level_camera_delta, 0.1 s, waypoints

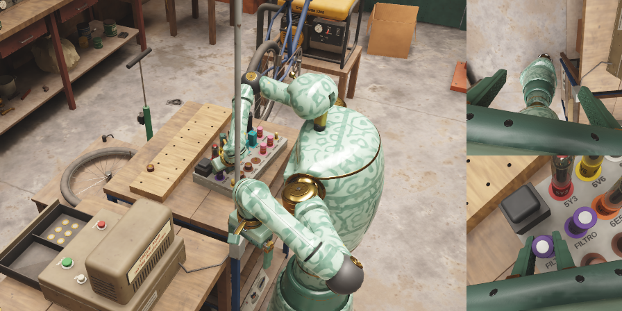R -60 1302 1494, -31 83 45, 82 0 57, 26. L 41 1056 882, 0 100 1, -72 0 69, 110. Base. Camera 1390, 0 64 77, 100 0 0

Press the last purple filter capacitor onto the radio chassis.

R500498499500499500474 L501500500500500500500 B500500500
